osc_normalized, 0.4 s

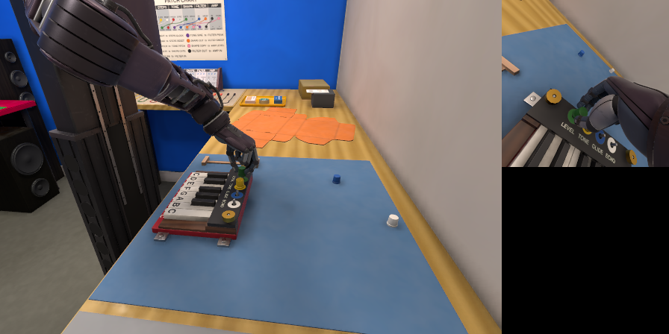R 403 -43 69, -1 0 -100, 97 26 -1, 12, tips 12 25 104, 20 49 106, 6 50 105, -8 36 47, -18 35 43. Base. Camera 657 -571 374, -36 81 -46, 92 39 -2

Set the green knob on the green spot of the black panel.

[0.000, -0.001, -0.023, 0.006, 0.010, 0.001, 1.00, 0.000, 0.000, 0.000, 0.000, 0.000, 0.000, 0.000, 0.000, 0.000, 0.000, 0.000, 0.000, 0.000, 0.000, 0.000, 0.000, 0.000, 0.000]
